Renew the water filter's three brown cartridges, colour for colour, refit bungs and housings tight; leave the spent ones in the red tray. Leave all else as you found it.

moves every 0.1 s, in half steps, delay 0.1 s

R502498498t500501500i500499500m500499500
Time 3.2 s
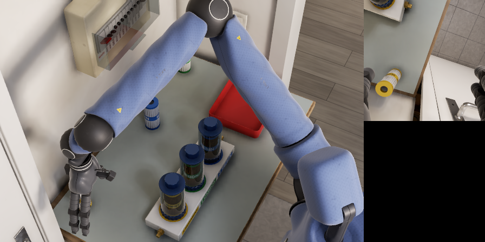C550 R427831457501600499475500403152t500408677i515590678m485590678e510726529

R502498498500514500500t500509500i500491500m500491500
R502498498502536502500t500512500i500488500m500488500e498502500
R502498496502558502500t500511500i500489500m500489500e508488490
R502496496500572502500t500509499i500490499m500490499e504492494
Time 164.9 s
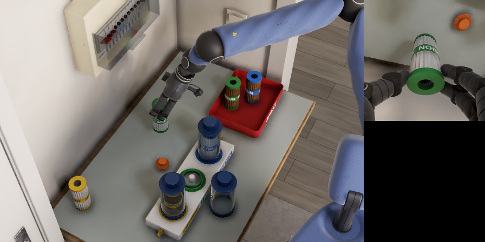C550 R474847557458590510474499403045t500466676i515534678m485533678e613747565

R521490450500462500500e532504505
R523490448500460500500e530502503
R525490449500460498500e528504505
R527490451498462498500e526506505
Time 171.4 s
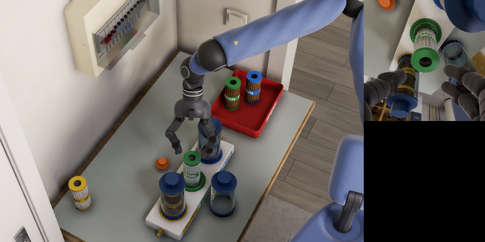C550 R498845511498591458600498491057t500460676i515539678m485539678e611737558

hold
hold
R482490508508494498500t500508500i500492500m500492500
R462484523516488498500t500511500i500489500m500488500
R435494539522486498500t500511500i500489500e413450434
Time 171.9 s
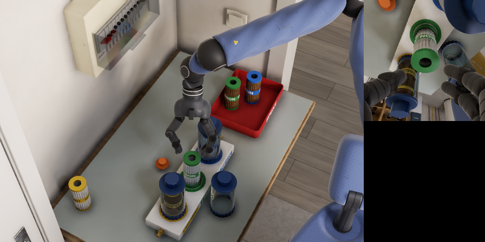C550 R497844512499591459600498493055t500461676i515538678m485538678e609735556

R421512554522484498500m500494500e397462432
R417534560522484500500t500507498i500495499m500495499e389482440
R421550558522484500500t500502500i500498500m500497500
R439572545522486502500m500499500
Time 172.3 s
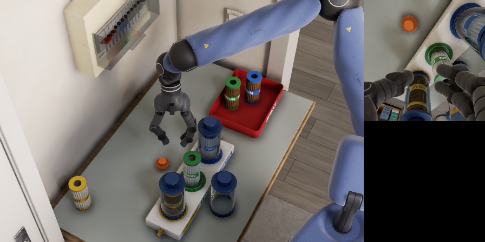C550 R482847523504596472600496503033t500472676i515528678m485527678e589727543

R457590529524486502500t500510497i500492498m500492498
R476604514524486504500t500501501i500498501m500498501
R490608500524486504500t500505499i500496499m500495499
R498594494522484506500t500513496i500489497m500489497e452522487
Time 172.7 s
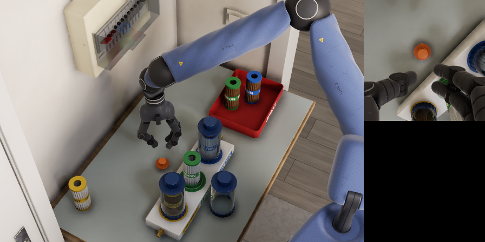C550 R473865532507599487599495513021t500479674i515522677m485522677e572731538

R502572494520486504500t500498501i500500501m500501500
R502538496514492504500
hold
Rm500504501
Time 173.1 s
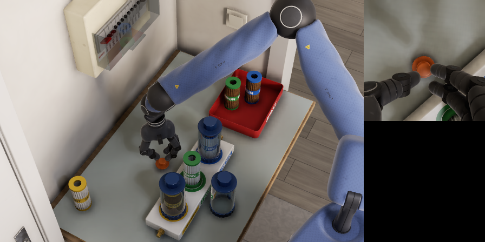C550 R473880531505600501597495522018t500479675i515520677m485520677e564734535

hold
Ri500501500
hold
R498500496
hold
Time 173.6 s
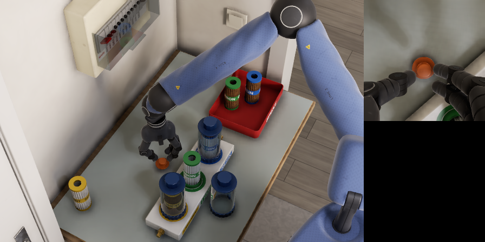C550 R473881532505600501598495522025t500476676i515523678m485523678e564734535

R498498498
hold
hold
hold
R500518496
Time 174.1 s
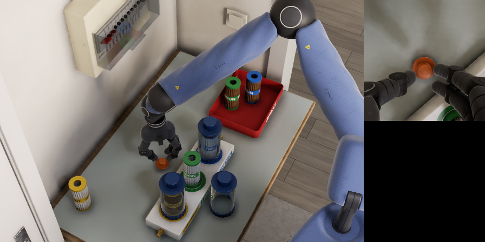C550 R472881532505600501598495522025t500476676i515523678m485523678e564734535

R498538496
R498540498
R500524498
R500508498
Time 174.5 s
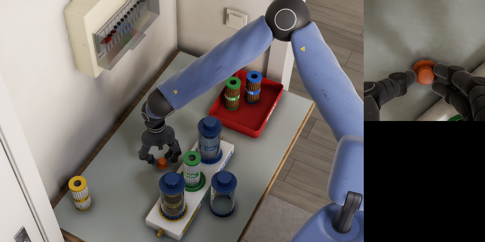C550 R472887532505600501598495522025t500476676i515523678m485523678e561738537

hold
hold
hold
R500500498500498500500t500504501i500495500m500496501
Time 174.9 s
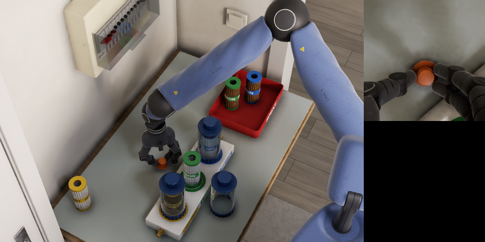C550 R472888532505600501598495522025t500476676i515523678m485523678e561739537

Rt500509501m500490501
Rt500505500i500495500
Rt500501500i500499500m500498500
Rt500511495i500492497m500493497
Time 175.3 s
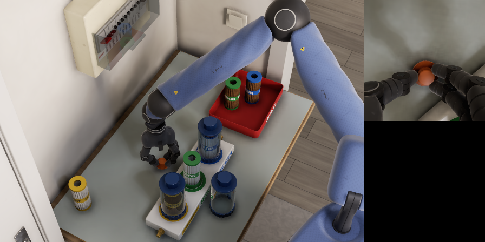C550 R472888532504600501597495523018t500479678i515520679m485519679e561739537

R500498498t500522491i500485494m500486494
R500478496t500529486i500479491m500480491
R500450496m500480491
R502418496i500478492m500478491e524456476
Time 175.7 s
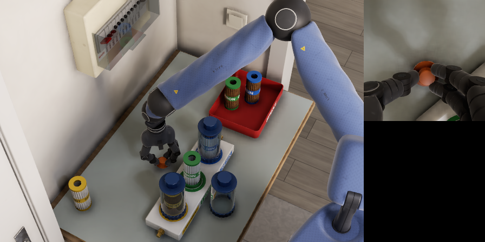C550 R472885532505600501597495522015t500481677i515519678m485518678e562738537

R504400494
R506388490
R508388488500502498500
R516390484
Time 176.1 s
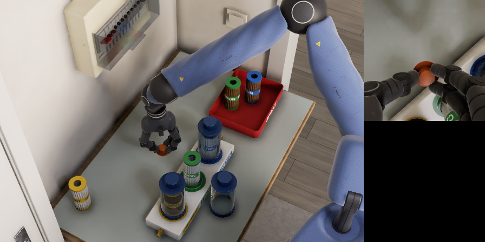C550 R473865530504600501597496522015t500481676i515519678m485518678e569727531

R522392478e543446463
R535400465e553446465
R547414453e559450471
R563440441e564462485
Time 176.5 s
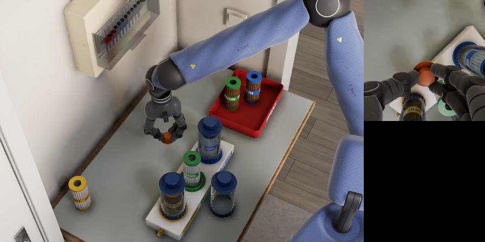C550 R479843525504600502598495522015t500481676i515519678m485518678e580715524

R573466433e564472495
R575486430e558482503
R567498437e548488507
R545514455e524498512
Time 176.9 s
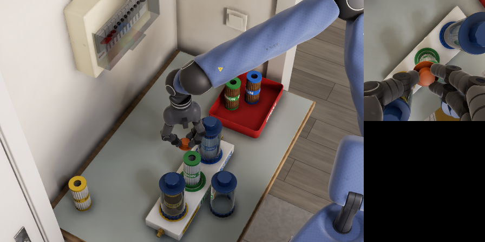C550 R494837512504600502598495522015t500481676i515519678m485518678e594708521

R522522478
R504518492
hold
R500500496
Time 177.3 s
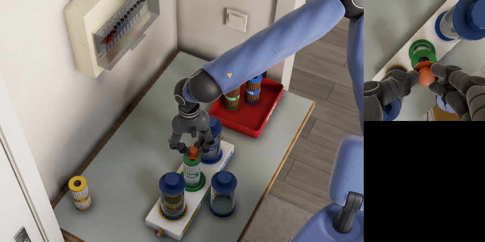C550 R498840508505600502597495522015t500481676i515519678m485518678e597708523

hold
hold
hold
R494520504
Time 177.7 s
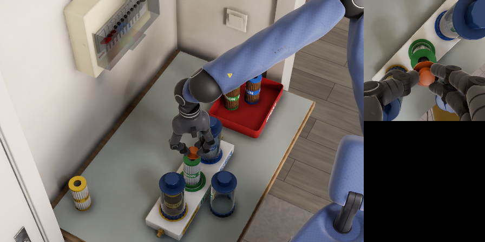C550 R499840508505600501597495522015t500481676i515519678m485518678e597708523

R492540510
R494542510
R498528502
R500522496
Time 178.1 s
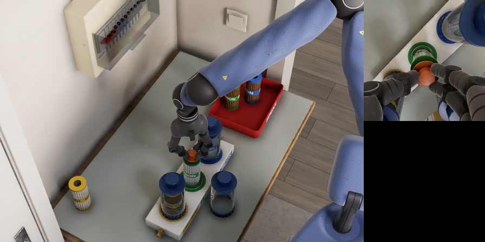C550 R497847510505600501597494522015t500481676i515519678m485518678e593711526

R500522494
R500530496
R500534498
R502528498
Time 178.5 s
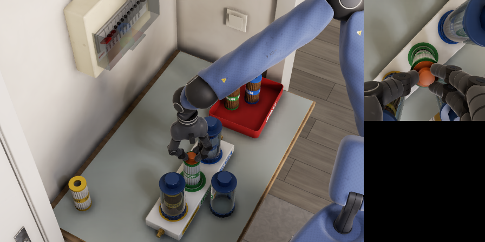C550 R497850510505600501598495522015t500481676i515519678m485518678e591713527

R502526498e494510508
R502516498e500504504
R502506498
R502502498
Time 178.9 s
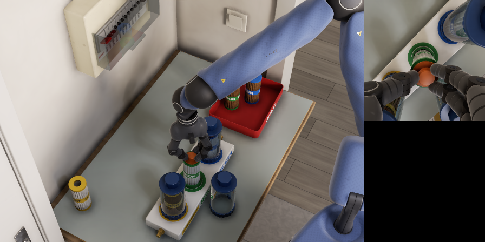C550 R497850510505600501597494522015t500481676i515518678m485518677e591712527

hold
hold
R500500496
R500496496
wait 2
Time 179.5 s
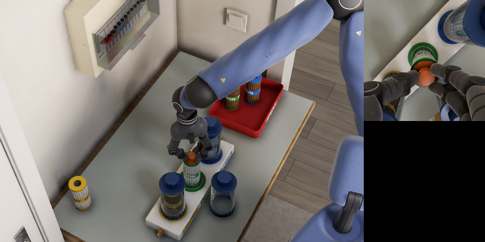C550 R497850510505600501597494522015t500481676i515518678m485518678e592712527

R500496496500498502500t500514494i500489496m500489496
Rt500501500i500499500m500499500
Rt500499500i500501500m500501500
Rt500498500i500503500m500503500
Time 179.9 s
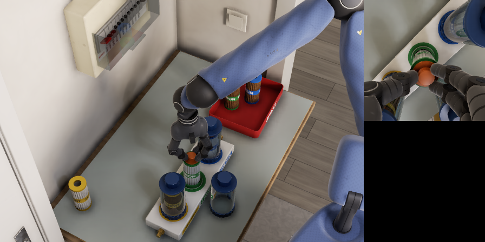C550 R497850510505600501597495522017t500479677i515519678m485519678e592712527

Rt500497499i500504499m500504499
R500494498t500493500i500508500m500508500
R500476498500496500500t500486500i500516500m500516500
R506458492500490500500t500488500i500513500m500512500
R529454473502480500500i500507500
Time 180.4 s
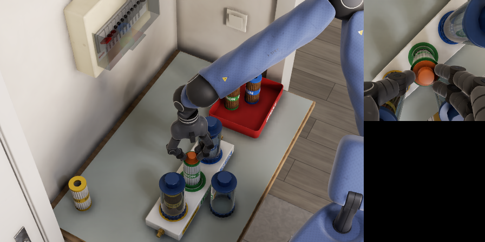C550 R497848510504600501597495524033t500472677i515528678m485527678e593711526

R555464455502470500500m500502500e552468477
R577478440500466500500e564472481
R587490434498464500500e566478489
R587502434498464498500e560486495
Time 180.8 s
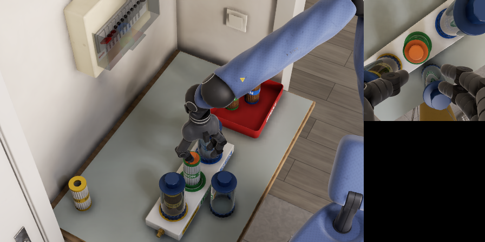C550 R507841502504600503591496541048t500464676i515535678m485534678e604705521

R577508440500464498500e548490497
R551518457500464498500e526498503
R524524478498468498500e504504508
R506518492498480498500
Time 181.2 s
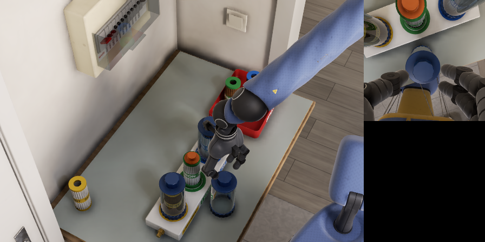C550 R523842490502600504577496564048t500464676i515535678m485535678e614702519

hold
hold
hold
hold
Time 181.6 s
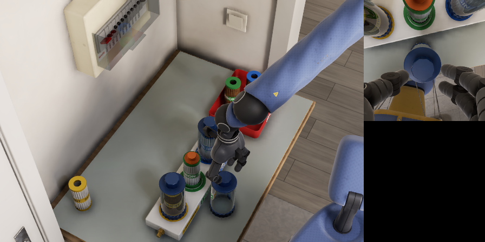C550 R524845490503600503571496570048t500464676i515535678m485535678e614702520

R494520494
R490538494
R492540496
R498526498
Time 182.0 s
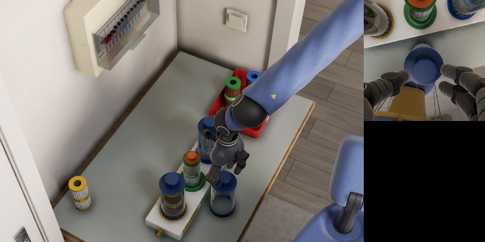C550 R523849489503600503571496570048t500464676i515535678m485535678e610704521

R502512496
R502502496
hold
hold
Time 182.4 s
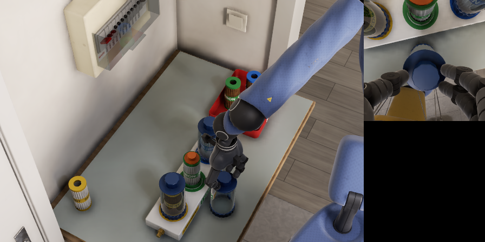C550 R523853489503600503571496570048t500464676i515535678m485535678e607706523

Rt500504500i500496500m500496500
Rt500507500i500493500m500494500
Rt500508499i500494499m500494499
Rt500502500i500497500m500497500
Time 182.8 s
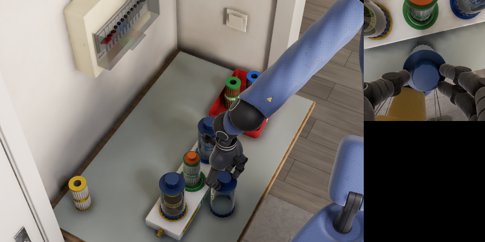C550 R523853489503600503571496570042t500467676i515532678m485532678e607706523

Ri500500499m500495500
Ri500500501
Ri500499500m500496500
Rt500512497i500491498m500494498
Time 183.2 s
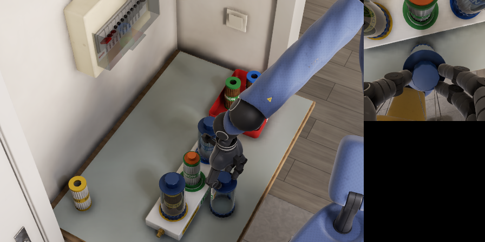C550 R523853489503600503571496570037t500469676i515531678m485527678e607706523

Rt500519494i500485496m500489496
Rt500516495i500488497m500490497
R498494498500498500500t500517494i500486496m500488496
R498476498500494500500t500520493i500483495m500486495
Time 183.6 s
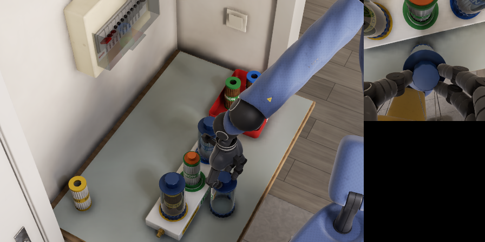C550 R523853489503600503571496570033t500472676i515529678m485525677e607706523

R500452496500490500500e534482481
R500424496500484500500t500521492i500481494m500484495e551472469
R498402498500478500500t500523492i500480494m500483495e559472471
R494390502500474500500t500525490i500478493m500481494e556490495
